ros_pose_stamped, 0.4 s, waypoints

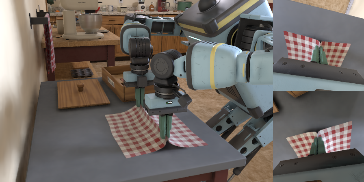R 449 124 43, -1 1 -100, -100 -5 1, 2. L 428 371 43, -1 0 -100, 100 5 -1, 2. Base. Camera 651 1035 416, -19 -92 -33, -98 20 0
right_pose: {position: {x: 0.4486, y: 0.1236, z: 0.0434}, orientation: {x: 0.725, y: -0.688, z: -0.006, w: 0.000}}
right_gripper: {position: 0.0019}
left_pose: {position: {x: 0.4276, y: 0.3713, z: 0.0431}, orientation: {x: -0.691, y: -0.723, z: 0.003, w: 0.003}}
left_gripper: {position: 0.0023}
base: {forward: 0.0000, left: 0.0000, turn_left: 0.000}

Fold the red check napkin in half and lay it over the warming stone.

right_pose: {position: {x: 0.4500, y: 0.1058, z: 0.1286}, orientation: {x: 0.728, y: -0.685, z: -0.005, w: -0.001}}
right_gripper: {position: 0.0009}
left_pose: {position: {x: 0.4300, y: 0.3552, z: 0.1284}, orientation: {x: -0.691, y: -0.723, z: 0.004, w: 0.000}}
left_gripper: {position: 0.0045}
base: {forward: -0.0001, left: 0.0000, turn_left: 0.000}
